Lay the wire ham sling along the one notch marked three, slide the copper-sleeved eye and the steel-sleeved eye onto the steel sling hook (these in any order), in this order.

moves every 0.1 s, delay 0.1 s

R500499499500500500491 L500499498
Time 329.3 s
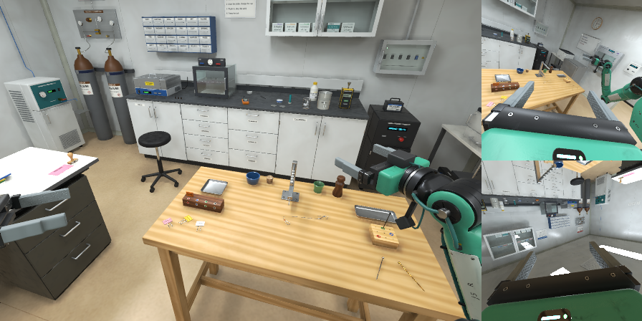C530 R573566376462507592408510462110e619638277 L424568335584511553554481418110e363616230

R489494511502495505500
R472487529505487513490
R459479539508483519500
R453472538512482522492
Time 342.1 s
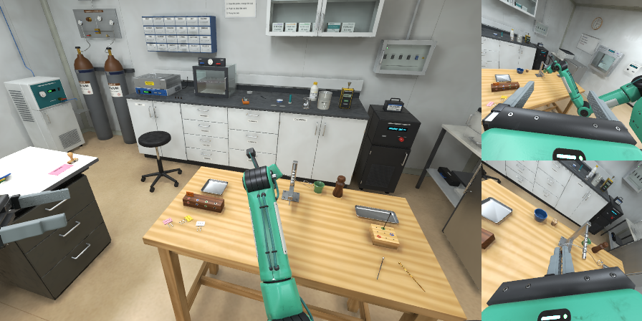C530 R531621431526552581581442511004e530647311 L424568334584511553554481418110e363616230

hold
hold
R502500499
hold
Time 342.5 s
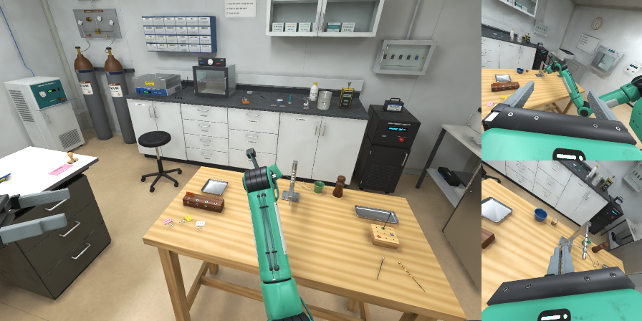C530 R531621430526552581581442511004e531647311 L424568334584511553554481418110e363616230

hold
hold
hold
hold
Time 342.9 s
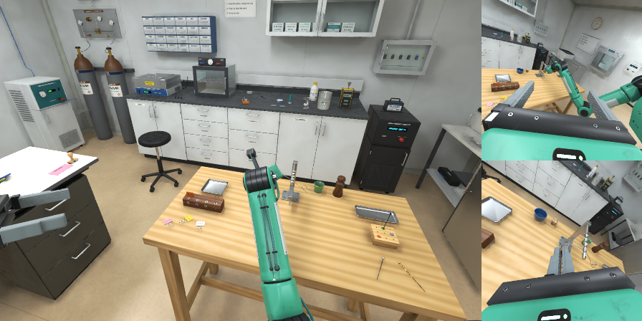C530 R531621430526552581581442511004e531647311 L424568334584511553554481418110e363616230

hold
hold
hold
hold
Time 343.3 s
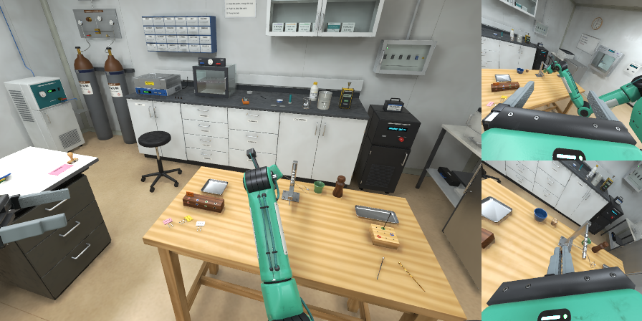C530 R531621430526552581581442511004e531647311 L424568334584511553554481418110e363616230

hold
hold
R504498510500503496500
R507498521500506493500
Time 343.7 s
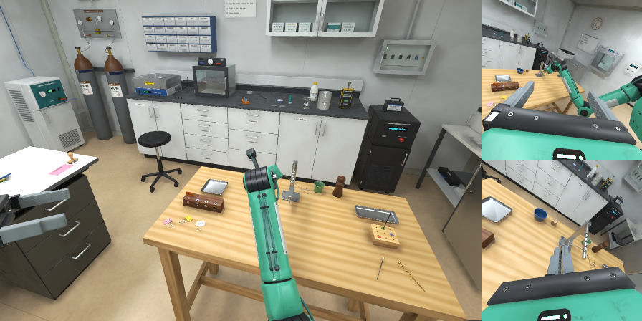C530 R531621431527552581580442511004e531647311 L424568334584511553554481418110e363616230

R507499526500507494500
R507502525500507497500
R508502524501507499500
R508503524501506500500
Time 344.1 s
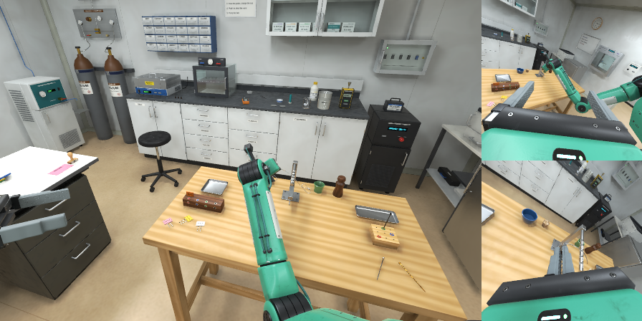C530 R535622443540550577577436501004e530640321 L424568334584511553554481418110e364616230

R508503525501506500500
R507503524501506500500
R505501515
hold
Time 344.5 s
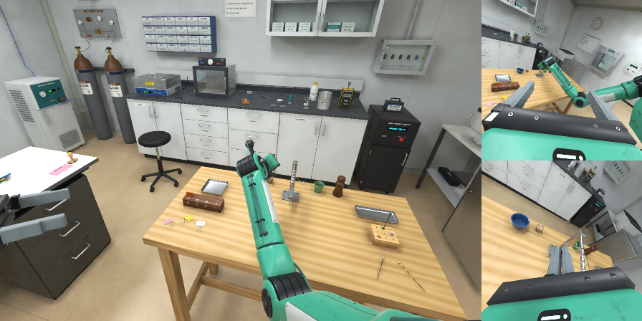C530 R537624453546549574576436495004e530635327 L424568334584511553554481418110e363616230

hold
hold
hold
R500500499
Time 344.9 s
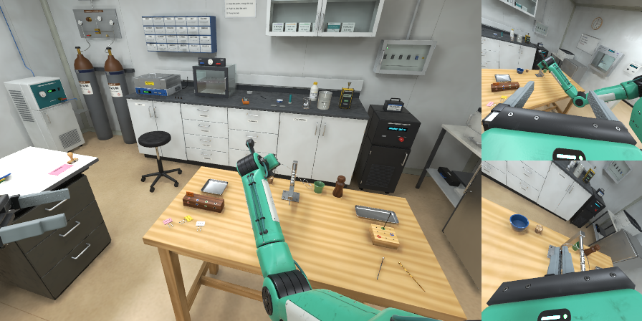C530 R538623453546549574576436495004e530634328 L424568334584511553554481418110e363616230

hold
R499500499
hold
hold
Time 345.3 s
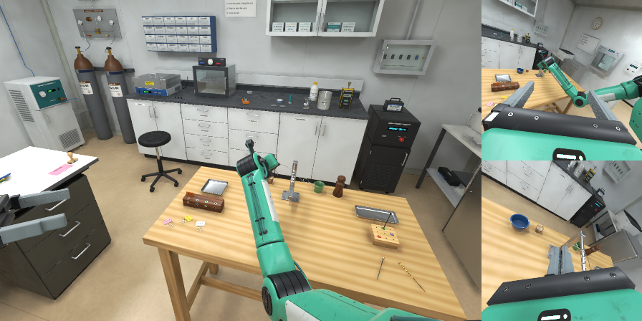C530 R537624453546549574576436495004e530634328 L424568334584511553554481418110e363616230

hold
hold
hold
hold
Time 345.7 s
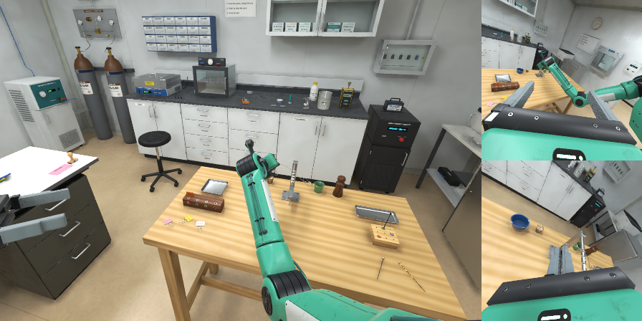C530 R537624453546549574576436495004e530634328 L424568334584511553554481418110e363616230

hold
hold
hold
hold
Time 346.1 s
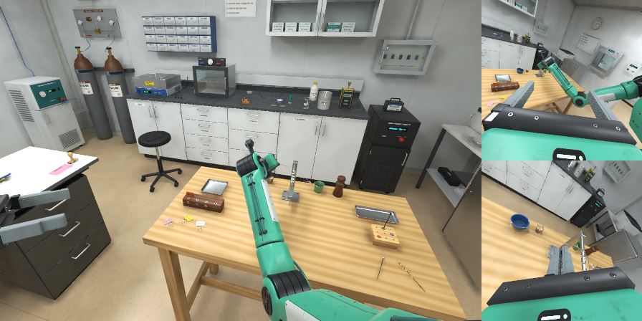C530 R537624453546549574576436495004e530634328 L424568334584511553554481418110e363616230

hold
hold
hold
hold
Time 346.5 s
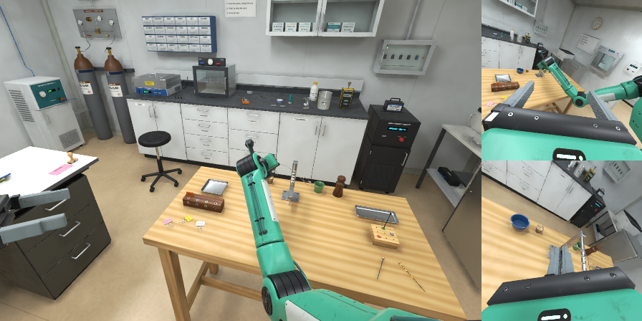C530 R537624453546549574576436495004e530634328 L424568334584511553554481418110e363616230

hold
R501505499500501500500
R501510499500502501500
R502513500501502502500
R502513500502502502500
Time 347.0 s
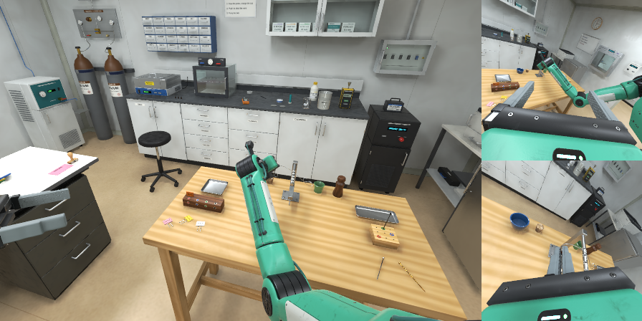C530 R537627453547549573577436493004e530634327 L424568334584511553554481418110e363616230

R503514500503502502500
R503514500503502502500
R503508500502501502500
hold
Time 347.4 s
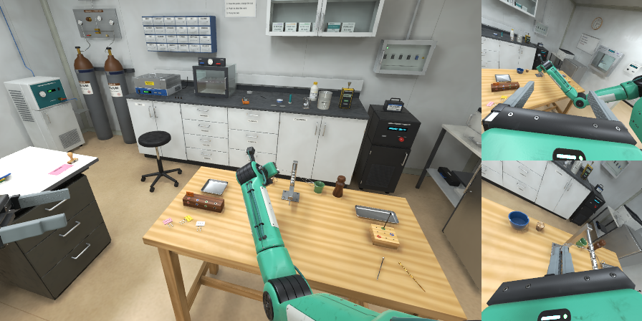C530 R538633453548548574578439489004e531636326 L424568334584511553554481418110e363616230

R501499499
hold
hold
hold
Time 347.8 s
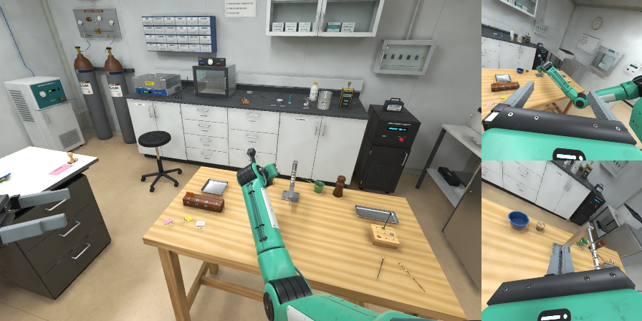C530 R538633453547548574579439489004e531636326 L424568334584511553554481418110e363616230

hold
R501498499
hold
hold
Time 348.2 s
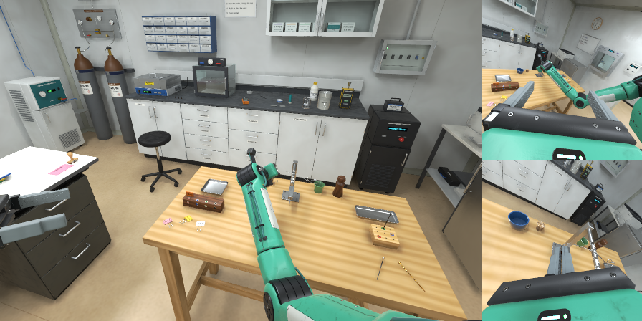C530 R538633453547548574579439489004e531636326 L424568334584511553554481418110e363616230

hold
hold
hold
R503499496500499502500
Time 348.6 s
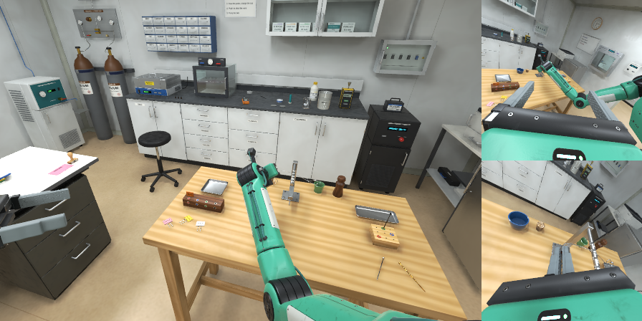C530 R538633453547548574579439489004e531636326 L424568334584511553554481418110e363616230

R505498493500497503500
R506498491500496504500
R506498492500497504500
R506498493500498505500
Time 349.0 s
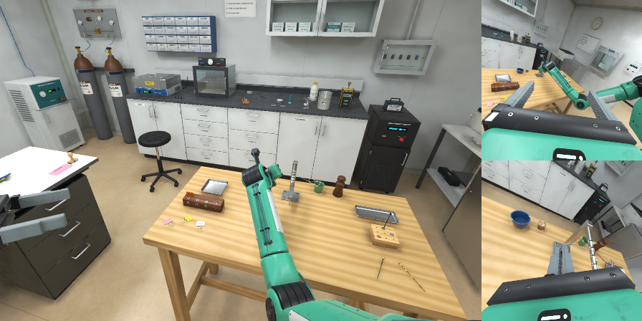C530 R540633451542550576582443492004e532638324 L424568334584511553554481418110e363616230

R507498494500498506500
R507497495500498507500
R508496496501499507500
R508496496500499507500
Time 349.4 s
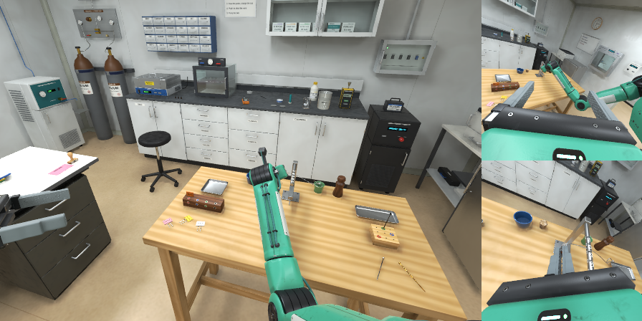C530 R542632449535553577587451494004e533640322 L424568334584511553554481418110e363616230

R507497496500499507500
R505498497
hold
hold
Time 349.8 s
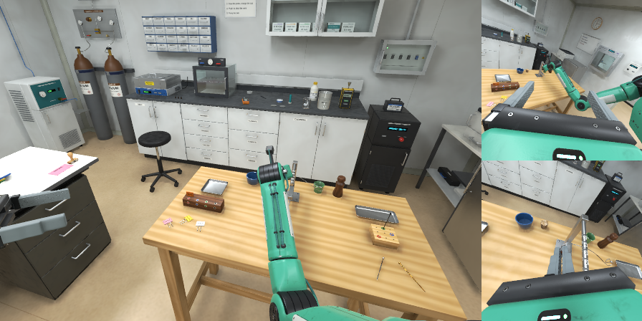C530 R545631448530555578590457495004e534641321 L424568334584511553554481418110e363616230

hold
hold
hold
hold
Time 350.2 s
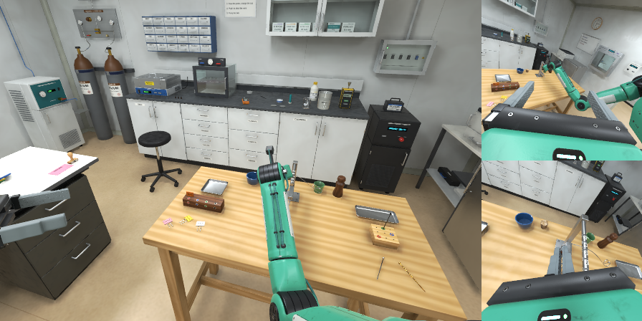C530 R545631448531555578590457495004e534641321 L424568334584511553554481418110e363616230

R503496502507506509500
R506493505513512517500
R507491506516514520500
R506491506516514520500
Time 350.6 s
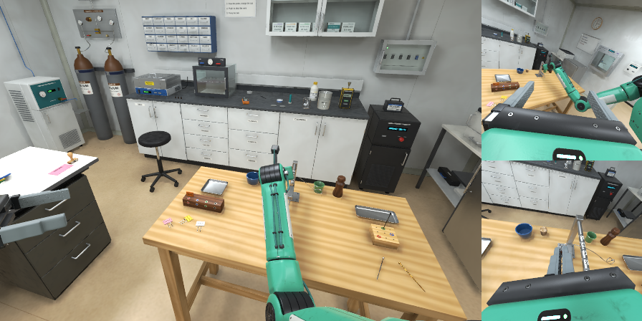C530 R546630449531550581594473480004e531641320 L424568334584511553554481418110e363616230

R507492504516514520500
R507492503516513520500
R507492502516512521500
R507492500516512522500
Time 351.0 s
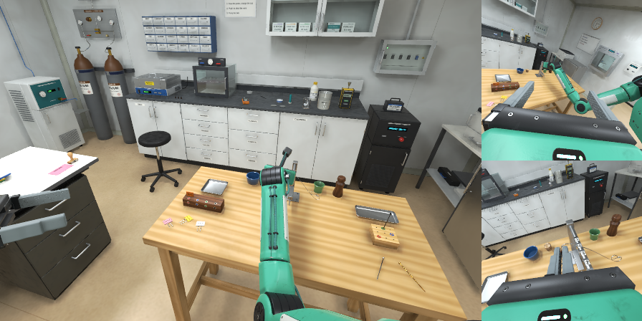C530 R549627452534540585591509459004e525640319 L424568334584511553554481418110e363616230

R507492499516511522500
R507492499516511521500
R508493499515510520500
R509494498513510519500
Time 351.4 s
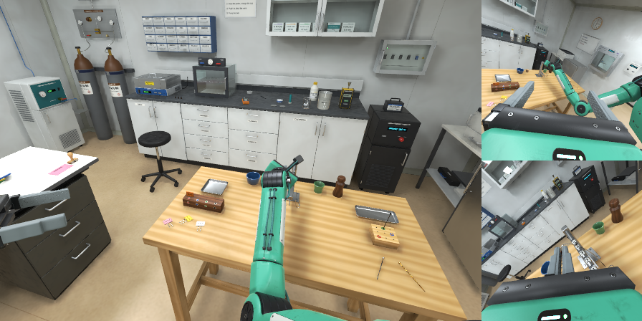C530 R552624452537531588574547452004e517638317 L424568334584511553554481418110e363616230

R509496495511508518500
R507496492509507516500
R506497488506505513500
R503499485504504511500
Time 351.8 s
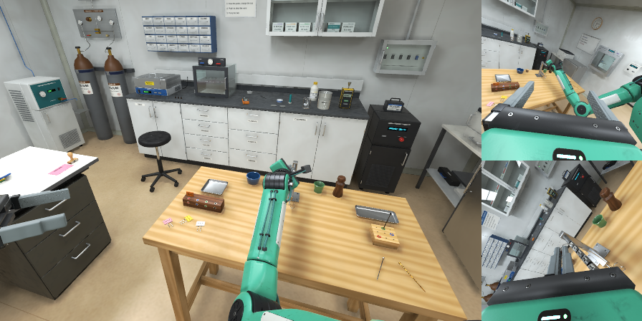C530 R555622450540527588554571454004e511636315 L424568334584511553554481418110e363616230

R502500484504503510500
R501500486504503510500
R502500490505504512500
R502500495507504515500e494498498
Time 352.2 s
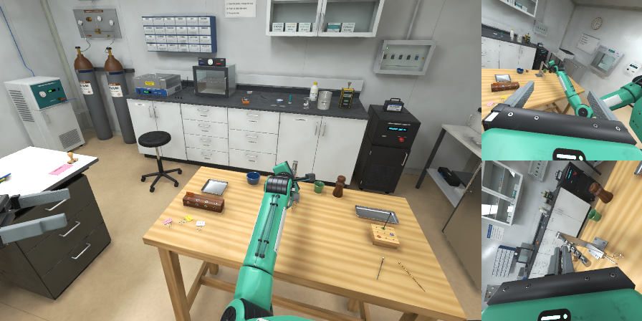C530 R555623444540528587540581456004e506636311 L424568334584511553554481418110e364616230

R503501498508505516500e501501500
R504501498507505516500
R503500498507504516500e499499500
R502500498507504515500e502501500
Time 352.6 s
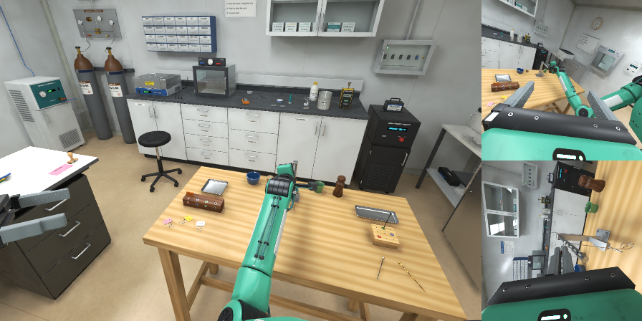C530 R556623443539527588514593465004e504635310 L424568334584511553554481418110e363616230

R502501499505503509500
hold
hold
hold
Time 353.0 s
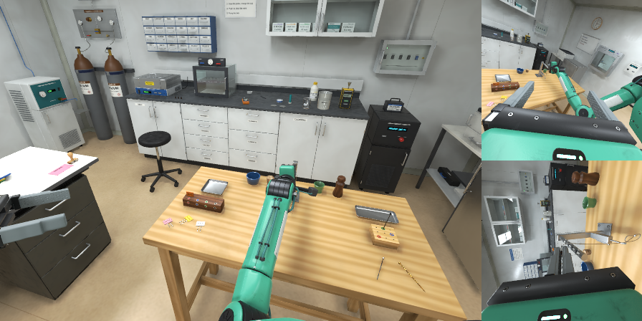C530 R556624443540526588505595469004e505636310 L424568334584511553554481418110e364616230

hold
R501499496501501503500e502502499
R502499494502502505500e502504497
R502500494503502505500e502504498
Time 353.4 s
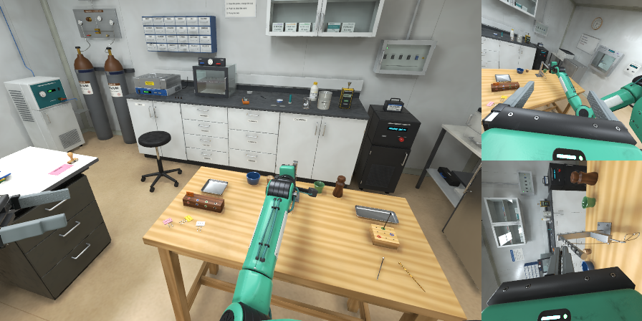C530 R557623442540526588501596471004e505636309 L424568334584511553554481418110e364616230

R501500496503502506500e502503499
R502500498503502506500e501500500
R502500499502501505500
R502500499501500503500
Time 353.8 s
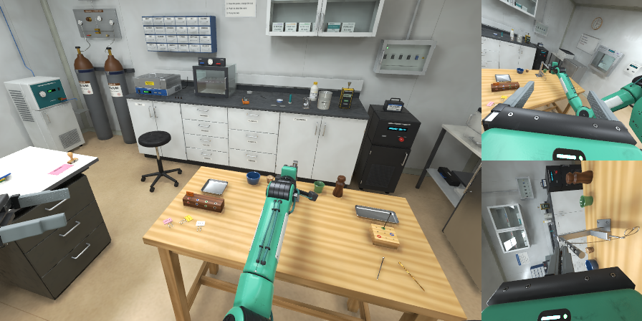C530 R557624441540526588493597475004e506637308 L424568334584511553554481418110e364616230

hold
R501499499
hold
hold
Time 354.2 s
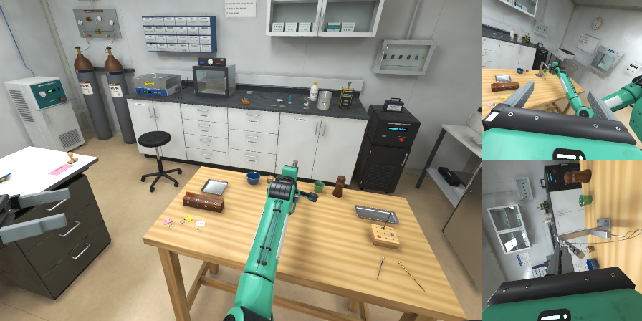C530 R557624441540526588492597475004e506637308 L424568334584511553554481418110e363616230

hold
hold
hold
hold
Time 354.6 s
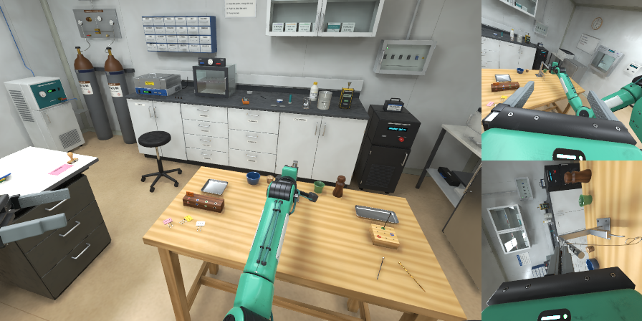C530 R557624441540526588492597475004e506637308 L424568334584511553554481418110e364616230

hold
hold
hold
hold
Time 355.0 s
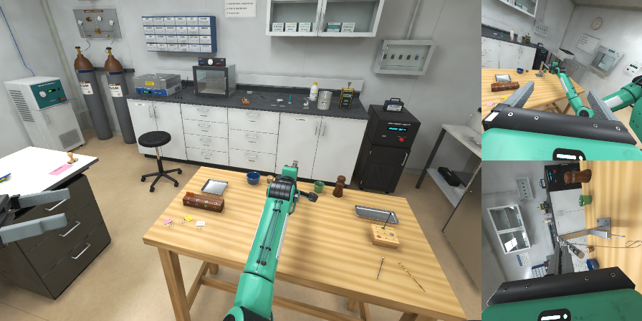C530 R557624441540526588492597475004e506637308 L424568334584511553554481418110e364616230

hold
hold
hold
hold
